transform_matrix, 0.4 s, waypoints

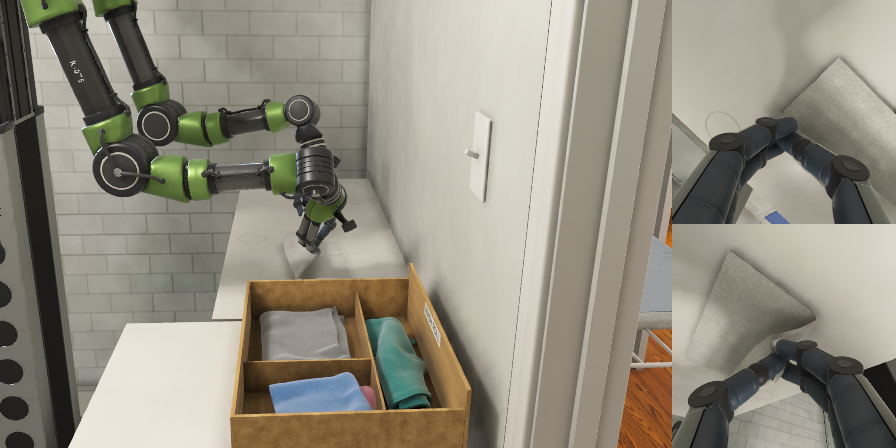R 544 -114 87, -21 37 -90, -70 -70 -12, 0, tips 0 -7 144, 12 1 146, -12 2 145. L 536 111 93, -16 16 -97, 63 -75 -23, 0, tips 0 1 144, 12 3 144, -12 -4 147. Base. Camera 494 -1484 602, 7 94 -32, 100 -7 1
right matrix: 0.680 -0.701 -0.215 0.544 -0.606 -0.702 0.374 -0.114 -0.413 -0.124 -0.902 0.087; gripper: 0.000; thumb: 0.000 -0.007 0.144; index: 0.012 0.001 0.146; middle: -0.012 0.002 0.145
left matrix: 0.763 0.625 -0.164 0.536 0.646 -0.746 0.161 0.111 -0.021 -0.229 -0.973 0.093; gripper: 0.000; thumb: 0.000 0.001 0.144; index: 0.012 0.003 0.144; middle: -0.012 -0.004 0.147
base: 0.000 0.000 0.000

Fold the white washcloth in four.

right matrix: 0.675 -0.700 -0.233 0.552 -0.599 -0.704 0.381 -0.115 -0.431 -0.118 -0.895 0.081; thumb: 0.000 0.020 0.126; index: 0.012 -0.021 0.132; middle: -0.012 -0.020 0.133
left matrix: 0.762 0.621 -0.183 0.546 0.647 -0.744 0.166 0.110 -0.033 -0.245 -0.969 0.086; thumb: 0.000 -0.026 0.124; index: 0.012 0.023 0.132; middle: -0.012 0.023 0.131
